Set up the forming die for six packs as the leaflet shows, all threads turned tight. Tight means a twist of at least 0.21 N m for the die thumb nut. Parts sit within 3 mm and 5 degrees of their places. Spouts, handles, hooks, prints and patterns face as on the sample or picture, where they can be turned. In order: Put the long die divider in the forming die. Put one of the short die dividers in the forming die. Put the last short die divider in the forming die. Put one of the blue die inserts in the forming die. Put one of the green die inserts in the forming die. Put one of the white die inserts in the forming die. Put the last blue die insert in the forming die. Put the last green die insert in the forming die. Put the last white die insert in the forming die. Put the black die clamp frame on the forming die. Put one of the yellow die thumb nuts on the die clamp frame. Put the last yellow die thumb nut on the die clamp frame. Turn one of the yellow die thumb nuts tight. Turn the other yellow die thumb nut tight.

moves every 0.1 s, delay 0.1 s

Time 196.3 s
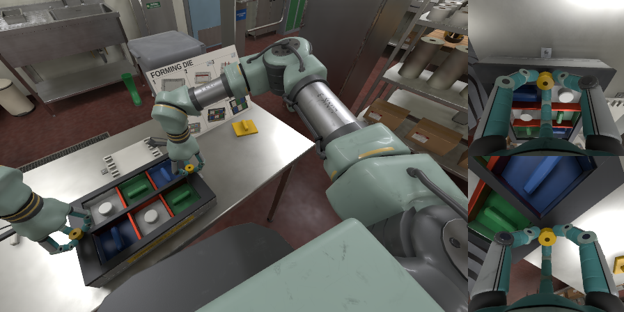C550 R459632344501600500565500576025t500481646i520510647m482511647e525549348 L392632291501600500409501540025t500519646i517489646m481490646e358571229 E473550

R502499499501565500500t500511495i484493492m514491493 L501498499501564500500t500492496i489509494
R502499499501565500500t500509496i486494493m511493494 L501498499501564500500t500492496m514504494
R502499499501565500500t500507497i488495495m509495496 L501498499501565500500t500490495i487510492m515505493
R502498499500564500500i489496495m508496496 L501498499500565501500t500488495i485512491m518506492
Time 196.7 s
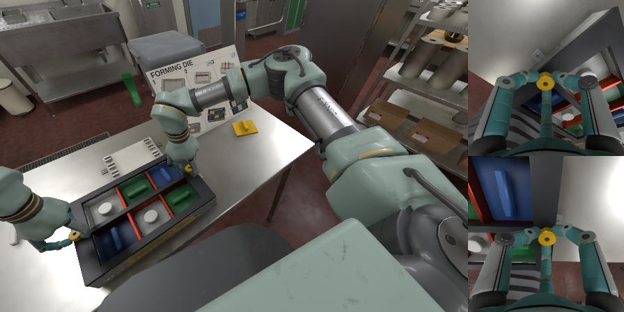C550 R458632344500600500600500509023t500482646i519509646m484510646e526553348 L392632290501600500462500593024t500519646i517489646m481491646e358567229 E473550

R502499498500564500500i489497496m508496497 L501498499500565501500t500487494i484512490m519507490
R503499498500565500500t500506497m507496497 L501497499500564501500i483512490m520507490
R503499498500565500500m507497497e503518500 L500497498500564500500
R503499498500565500500 L500497499500564500500i484512490m519506491
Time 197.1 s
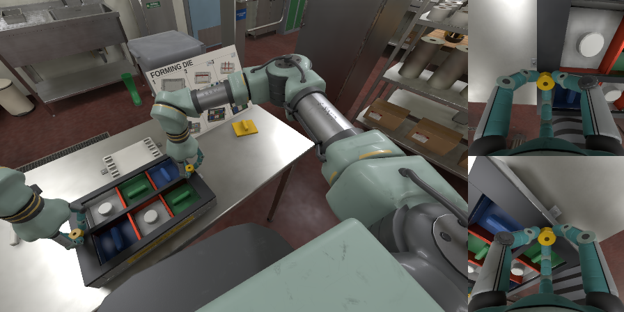C550 R458632344500600500578500437024t500481646i519509647m483510646e527557348 L392632290500600500538500592023t500519646i517490646m482491645e357562230 E473550

R502499498500564500500 L500498499500565500500
R502499497500564500500t500509497i488497495m509497496 L500497499501565500500
R502499497500564500500m510497496 L500497499501565500500
R502499497500565500500 L500498499501564500500m518505492
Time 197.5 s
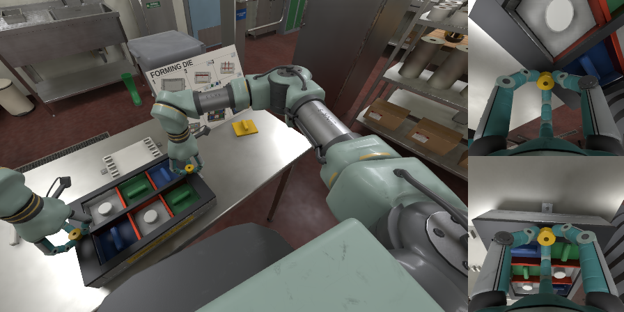C550 R458632344500600500512500401024t500480646i519508646m483510646e528562348 L392632290501600500592500539023t500519646i517490646m483491645e357558230 E473550

R502499497500565500500 L500498500500564501500
R502499497500565500500 L500498500500565501500
R502499496499564500500t500507497i490497496m508498497 L500498500500565500500
R501499496499564500500 L500497500500565500500
